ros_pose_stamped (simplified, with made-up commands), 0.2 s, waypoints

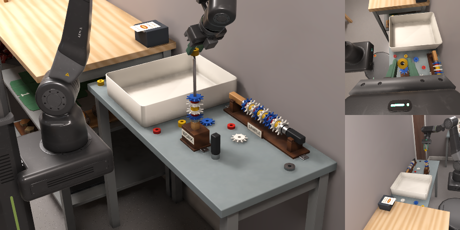R 456 -158 338, 1 66 -76, 100 -1 0, 27. Base. Camera -380 -1478 979, 43 76 -49, 86 -51 -4
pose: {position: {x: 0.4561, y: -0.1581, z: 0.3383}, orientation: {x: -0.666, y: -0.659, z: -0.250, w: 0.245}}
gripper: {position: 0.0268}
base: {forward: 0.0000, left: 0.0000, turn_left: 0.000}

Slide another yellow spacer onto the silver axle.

pose: {position: {x: 0.4559, y: -0.1579, z: 0.3276}, orientation: {x: -0.666, y: -0.659, z: -0.249, w: 0.245}}
gripper: {position: 0.0169}
base: {forward: 0.0004, left: 0.0002, turn_left: 0.000}
